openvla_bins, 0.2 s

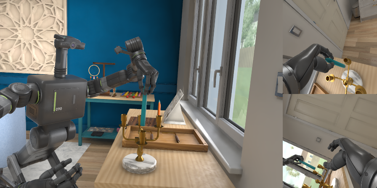R -222 230 664, 66 -47 58, 69 8 -72, 50, tips 15 14 125, 24 79 125, 6 79 125, -10 40 66, -21 39 59. L 14 -11 881, -5 99 14, -65 -14 75, 9, tips 16 -36 123, 24 -58 125, 6 -60 125, -10 -43 56, -22 -42 51. Base. Camera 499, 5 -99 -14

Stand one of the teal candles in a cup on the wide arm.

128 128 128 128 128 128 133 128 128 128 128 128 128 128 128 128 128 128 128 128 128 128 126 129 112 128 133 129 0 128 128 128 128 128 128 128 128 128 128 128 128 128 128 128 128 128 128
